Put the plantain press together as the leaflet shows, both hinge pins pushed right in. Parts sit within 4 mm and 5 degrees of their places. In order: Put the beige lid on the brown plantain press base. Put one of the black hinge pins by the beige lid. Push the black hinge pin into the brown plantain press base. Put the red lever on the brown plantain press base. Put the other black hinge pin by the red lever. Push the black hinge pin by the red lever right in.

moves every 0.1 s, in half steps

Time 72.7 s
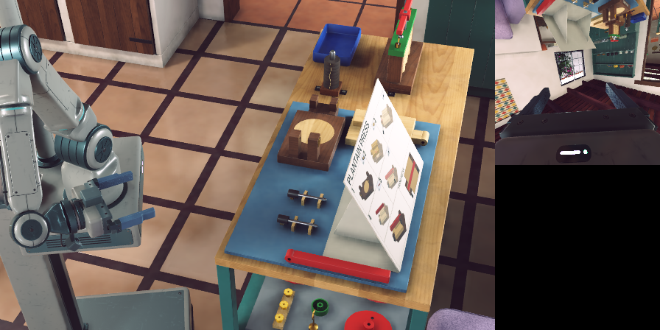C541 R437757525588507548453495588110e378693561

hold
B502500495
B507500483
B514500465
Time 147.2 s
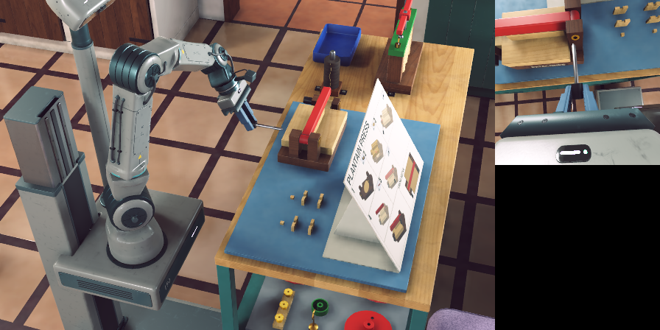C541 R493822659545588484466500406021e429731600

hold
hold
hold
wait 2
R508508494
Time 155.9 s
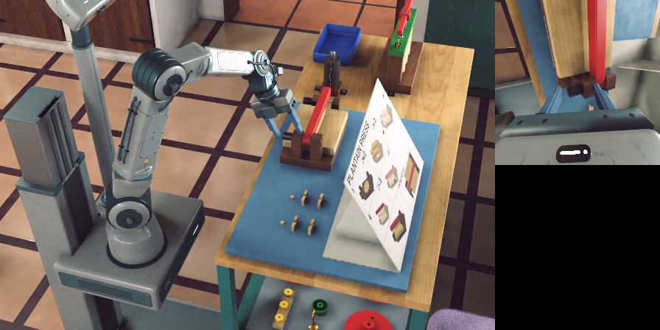C541 R519822650540590486586457471060e442734598

R473454505504500507500
R461442502505500513500
R449432501506500521500
R443426502506500526500
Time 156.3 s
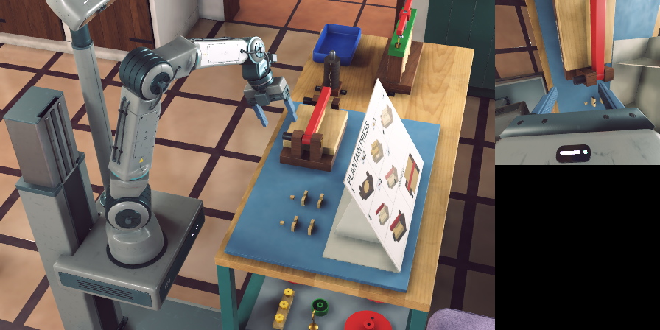C541 R511811651532594489589466470080e434732596

R445428501509500527500
R449436501508500525500
R462450499506500520500
R473468500505500513500
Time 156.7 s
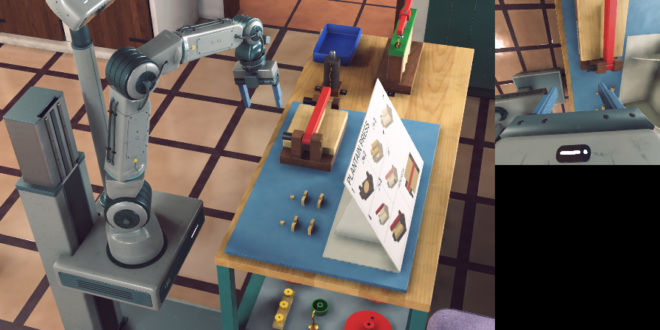C541 R500798651516599495594483469080e428730594

R486484498
R495494498
hold
hold
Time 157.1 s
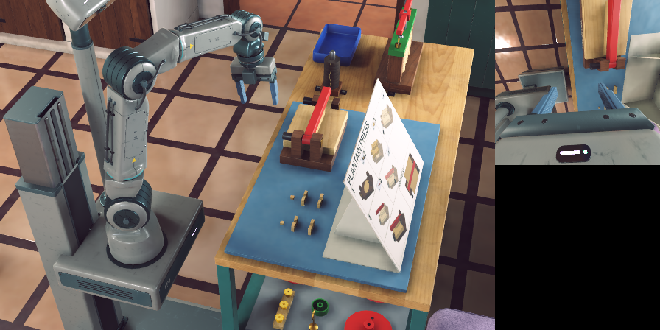C541 R499795651514599496594486469080e427730594

hold
hold
hold
R500502500
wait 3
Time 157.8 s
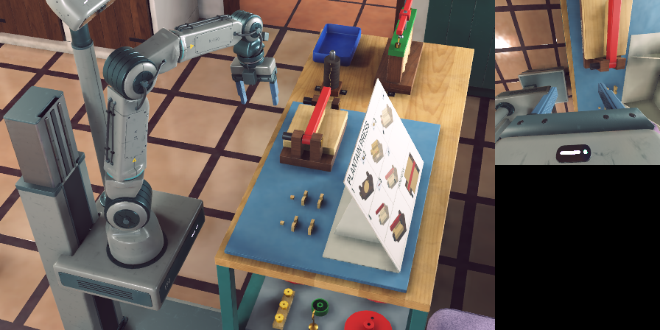C541 R499796651514599496594486469080e427730594

hold
hold
hold
hold
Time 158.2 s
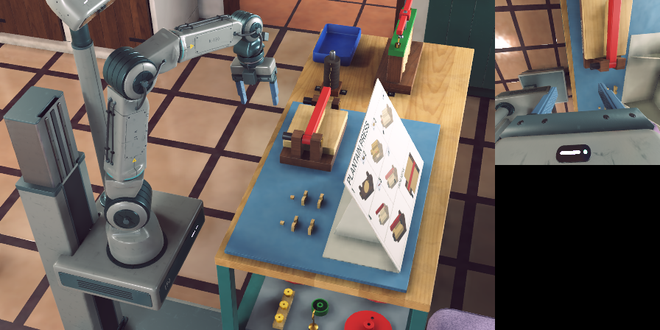C541 R499796651514599496594486469080e427730594

hold
hold
hold
hold
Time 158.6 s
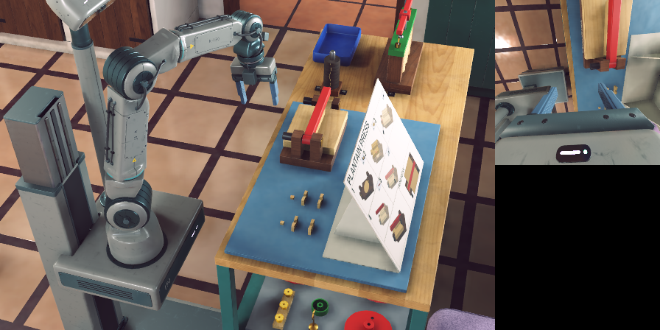C541 R499796651514599496594486469080e427730594

done
